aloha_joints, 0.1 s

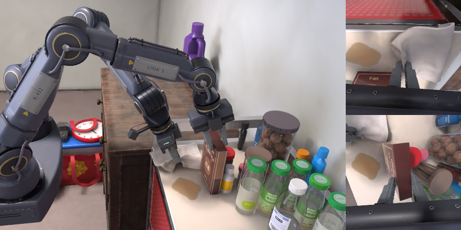R joints -29 37 -42 71 6 57 82, 620 -239 159, 34 -1 -94, 94 1 34, 32. L joints -38 57 8 76 -50 50 66, 536 -142 39, 43 -4 -90, 9 100 0, 7. Torso joints 524. Camera 282 -980 716, 23 83 -51, 97 -21 9
[-0.660, 1.003, 0.134, 1.323, -0.869, 0.871, 1.157, 0.06, -0.512, 0.650, -0.736, 1.238, 0.105, 1.001, 1.427, 0.29, 0.524]

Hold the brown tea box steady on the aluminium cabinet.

[-0.674, 1.031, 0.143, 1.298, -0.901, 0.829, 1.104, 0.04, -0.510, 0.651, -0.735, 1.238, 0.106, 1.002, 1.426, 0.26, 0.524]
